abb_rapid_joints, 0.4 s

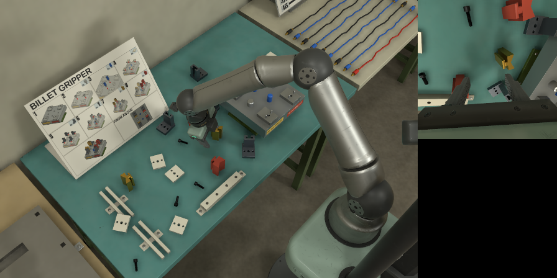R joints 9 41 35 96 -40 68 24, 546 88 101, -8 -30 -95, 36 -90 25, 66. Torso joints 538. Base. Camera -17 663 1251, 40 -40 -82, -71 -71 0
MoveAbsJ [8.5,40.9,35.3,95.9,-40.2,67.6,23.5], vmax, fine, tool0;
g_MoveTo 65.6;
Set_torso [538.3];
Set_base [0.0,0.0,0.0];

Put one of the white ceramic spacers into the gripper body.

MoveAbsJ [5.8,43.7,35.9,95.2,-32.3,53.0,41.5], vmax, fine, tool0;
Set_base [0.0,-0.1,0.0];
